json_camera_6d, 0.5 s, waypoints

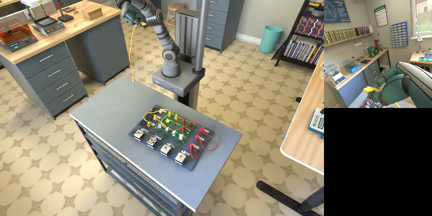R -93 -367 841, 79 60 13, -42 68 -60, 1, tips 14 29 105, 13 49 106, 5 38 52. Base. Camera 1758, -5 -68 -73
{"arm": {"position": [-0.093, -0.367, 0.841], "rotation": [0.446, -0.420, -0.790, -0.419, 0.682, -0.599], "gripper": 0.001, "thumb": [0.014, 0.029, 0.105], "index": [0.013, 0.049, 0.106], "middle": [0.005, 0.038, 0.052]}, "base": [0.000, 0.000, 0.000]}

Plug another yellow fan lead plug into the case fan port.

{"arm": {"position": [-0.093, -0.367, 0.841], "rotation": [0.446, -0.420, -0.790, -0.419, 0.682, -0.599], "gripper": 0.000, "thumb": [0.016, 0.038, 0.103], "index": [0.015, 0.038, 0.103], "middle": [0.005, 0.038, 0.053]}, "base": [0.000, 0.000, 0.000]}
